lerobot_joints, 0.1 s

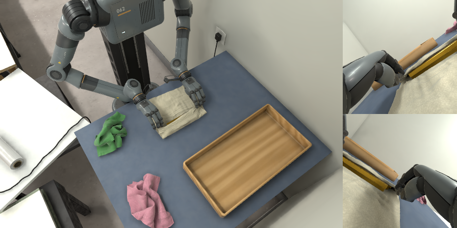R joints -10 39 -52 105 -80 -49 113, 454 -113 836, 69 3 -73, 73 0 69, 0, tips 17 49 119, 24 56 124, 6 54 123, -13 53 121. L joints -19 27 -40 103 -90 -35 108, 460 102 835, 68 -3 -73, -73 3 -68, 0, tips 16 -48 120, 24 -58 125, 6 -57 124, -13 -54 121. Torso joints 700. Base. Camera 984 -365 1938, -43 26 -87, 54 84 -1
{"right_j1.pos": -9.6, "right_j2.pos": 39.5, "right_j3.pos": -51.7, "right_j4.pos": 104.6, "right_j5.pos": -80.3, "right_j6.pos": -49.0, "right_j7.pos": 112.8, "right_grip.pos": 0, "right_thumb_x.pos": 16.6, "right_thumb_y.pos": 48.8, "right_thumb_z.pos": 119.1, "right_index_x.pos": 24.3, "right_index_y.pos": 56.0, "right_index_z.pos": 124.0, "right_middle_x.pos": 5.6, "right_middle_y.pos": 53.8, "right_middle_z.pos": 122.8, "right_ring_x.pos": -13.1, "right_ring_y.pos": 53.1, "right_ring_z.pos": 121.0, "left_j1.pos": -18.7, "left_j2.pos": 27.1, "left_j3.pos": -39.5, "left_j4.pos": 102.9, "left_j5.pos": -90.1, "left_j6.pos": -35.4, "left_j7.pos": 108.3, "left_grip.pos": 0, "left_thumb_x.pos": 16.4, "left_thumb_y.pos": -48.1, "left_thumb_z.pos": 119.8, "left_index_x.pos": 24.5, "left_index_y.pos": -57.9, "left_index_z.pos": 124.6, "left_middle_x.pos": 5.6, "left_middle_y.pos": -57.2, "left_middle_z.pos": 124.1, "left_ring_x.pos": -13.2, "left_ring_y.pos": -53.7, "left_ring_z.pos": 121.1, "t1.pos": 699.8, "forward.pos": 0.0, "left.pos": 0.0, "turn_left.pos": 0.0}

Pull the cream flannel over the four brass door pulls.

{"right_j1.pos": -9.8, "right_j2.pos": 39.5, "right_j3.pos": -51.8, "right_j4.pos": 104.7, "right_j5.pos": -80.5, "right_j6.pos": -49.2, "right_j7.pos": 112.8, "right_grip.pos": 10, "right_thumb_x.pos": 16.8, "right_thumb_y.pos": 33.8, "right_thumb_z.pos": 123.7, "right_index_x.pos": 24.3, "right_index_y.pos": 60.8, "right_index_z.pos": 124.9, "right_middle_x.pos": 5.6, "right_middle_y.pos": 59.8, "right_middle_z.pos": 124.8, "right_ring_x.pos": -14.0, "right_ring_y.pos": 60.0, "right_ring_z.pos": 121.1, "left_j1.pos": -19.0, "left_j2.pos": 27.3, "left_j3.pos": -39.8, "left_j4.pos": 103.0, "left_j5.pos": -90.6, "left_j6.pos": -35.6, "left_j7.pos": 108.8, "left_grip.pos": 10, "left_thumb_x.pos": 16.4, "left_thumb_y.pos": -33.3, "left_thumb_z.pos": 123.7, "left_index_x.pos": 24.5, "left_index_y.pos": -58.9, "left_index_z.pos": 124.6, "left_middle_x.pos": 5.6, "left_middle_y.pos": -59.3, "left_middle_z.pos": 124.1, "left_ring_x.pos": -14.0, "left_ring_y.pos": -60.1, "left_ring_z.pos": 121.2, "t1.pos": 699.8, "forward.pos": 0.0, "left.pos": 0.0, "turn_left.pos": 0.0}
